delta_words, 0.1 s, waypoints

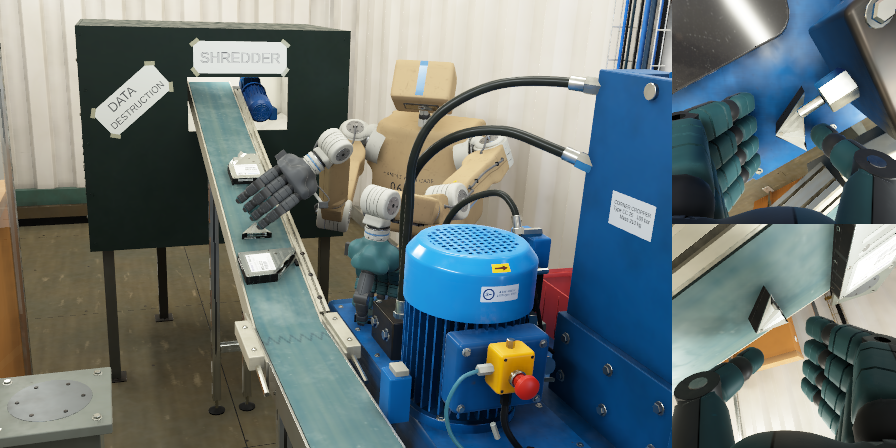R -193 531 1851, -77 62 -18, 3 -25 -97, 48, tips 0 -39 181, 43 35 184, 14 35 184, -14 35 184, -43 35 184. L 102 710 1635, -6 100 -1, -33 -3 -94, 66, tips 0 47 180, 43 -44 184, 14 -44 184, -14 -44 184, -43 -44 184. Camera 742, 1 29 96, 100 -3 0

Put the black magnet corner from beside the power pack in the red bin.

R right 0 tipaway 0 close 1t500500500i500500500m500500500r500500500l500500500 L right 2 tipaway 0 close 7t500495500i500505500m500505500r500505500l500505500
